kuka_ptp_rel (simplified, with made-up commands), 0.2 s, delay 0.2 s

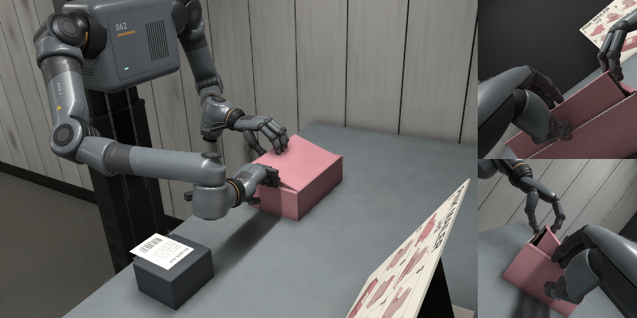R joints 32 30 -28 68 117 -73 -88, 553 -56 78, -4 63 -78, -4 78 63, 33, tips 17 22 123, 26 72 125, 6 72 124, -15 72 121. L joints -8 25 -46 111 -61 -52 80, 495 81 114, 61 3 -79, -79 -3 -61, 31, tips 17 -24 123, 26 -71 124, 6 -72 124, -15 -70 121. Torso joints 693. Base. Camera 1158 -808 627, -60 68 -43, 77 63 -8

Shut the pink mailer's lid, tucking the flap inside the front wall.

R: PTP_REL {A1 -0.71, A2 2.65, A3 0.74, A4 5.22, A5 0.10, A6 0.39, A7 4.05}
R: GRIP(26.3)
R: SET_index({index_x -0.2, index_y 1.3, index_z 0.0})
R: SET_middle({middle_x 0.0, middle_y 1.2, middle_z 0.7})
L: PTP_REL {A1 1.96, A2 -2.26, A3 0.54, A4 2.39, A5 10.34, A6 -7.31, A7 -8.88}
L: GRIP(35.9)
L: SET_thumb({thumb_x -0.1, thumb_y 3.1, thumb_z 0.0})
L: SET_index({index_x 0.1, index_y -3.7, index_z 0.1})
L: SET_middle({middle_x 0.0, middle_y -4.2, middle_z 0.1})
L: SET_ring({ring_x 0.0, ring_y -3.6, ring_z -0.8})
